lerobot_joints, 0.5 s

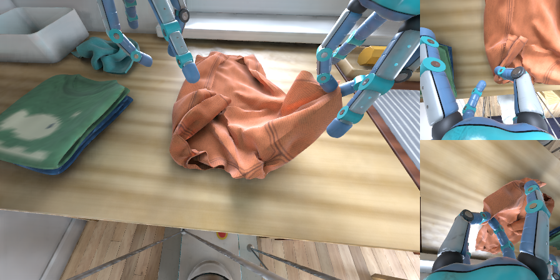R joints 63 53 -65 134 77 -89 25, 312 -161 117, 0 9 -100, 42 91 8, 0, tips 0 -8 120, 76 0 122, 0 5 118, -81 0 120. L joints 89 39 -85 113 -91 75 36, 373 74 131, -1 -4 -100, 58 -81 3, 26, tips 0 20 123, 96 0 109, 0 -19 123, -95 0 110. Torso joints 400. Base. Head 0 56. Camera 148 0 239, 56 0 -83, 0 -100 0
{"right_j1.pos": 62.6, "right_j2.pos": 53.3, "right_j3.pos": -64.6, "right_j4.pos": 134.0, "right_j5.pos": 76.7, "right_j6.pos": -88.6, "right_j7.pos": 25.4, "right_grip.pos": 0, "right_thumb_x.pos": 0.0, "right_thumb_y.pos": -7.6, "right_thumb_z.pos": 119.9, "right_index_x.pos": 75.9, "right_index_y.pos": 0.0, "right_index_z.pos": 121.8, "right_middle_x.pos": 0.0, "right_middle_y.pos": 4.9, "right_middle_z.pos": 118.5, "right_ring_x.pos": -80.8, "right_ring_y.pos": 0.0, "right_ring_z.pos": 120.1, "left_j1.pos": 89.4, "left_j2.pos": 39.3, "left_j3.pos": -85.4, "left_j4.pos": 112.7, "left_j5.pos": -91.0, "left_j6.pos": 74.6, "left_j7.pos": 36.4, "left_grip.pos": 20, "left_thumb_x.pos": 0.0, "left_thumb_y.pos": 19.6, "left_thumb_z.pos": 123.5, "left_index_x.pos": 96.0, "left_index_y.pos": 0.0, "left_index_z.pos": 108.5, "left_middle_x.pos": 0.0, "left_middle_y.pos": -19.4, "left_middle_z.pos": 123.3, "left_ring_x.pos": -95.0, "left_ring_y.pos": 0.0, "left_ring_z.pos": 109.7, "t1.pos": 400.2, "forward.pos": 0.0, "left.pos": 0.0, "turn_left.pos": 0.0, "pan.pos": 0.1, "tilt.pos": 56.1}

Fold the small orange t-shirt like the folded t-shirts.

{"right_j1.pos": 61.6, "right_j2.pos": 55.3, "right_j3.pos": -64.5, "right_j4.pos": 134.7, "right_j5.pos": 76.6, "right_j6.pos": -87.9, "right_j7.pos": 24.1, "right_grip.pos": 0, "right_thumb_x.pos": 0.0, "right_thumb_y.pos": 15.3, "right_thumb_z.pos": 101.0, "right_index_x.pos": 75.6, "right_index_y.pos": 0.0, "right_index_z.pos": 122.0, "right_middle_x.pos": 0.0, "right_middle_y.pos": -24.9, "right_middle_z.pos": 89.6, "right_ring_x.pos": -84.7, "right_ring_y.pos": 0.0, "right_ring_z.pos": 117.4, "left_j1.pos": 88.8, "left_j2.pos": 28.1, "left_j3.pos": -87.1, "left_j4.pos": 101.9, "left_j5.pos": -93.0, "left_j6.pos": 74.8, "left_j7.pos": 46.5, "left_grip.pos": 20, "left_thumb_x.pos": 0.0, "left_thumb_y.pos": 19.5, "left_thumb_z.pos": 123.5, "left_index_x.pos": 96.2, "left_index_y.pos": 0.0, "left_index_z.pos": 108.4, "left_middle_x.pos": 0.0, "left_middle_y.pos": -19.5, "left_middle_z.pos": 123.0, "left_ring_x.pos": -95.7, "left_ring_y.pos": 0.0, "left_ring_z.pos": 109.2, "t1.pos": 400.3, "forward.pos": 0.0, "left.pos": 0.0, "turn_left.pos": 0.0, "pan.pos": 0.1, "tilt.pos": 56.0}
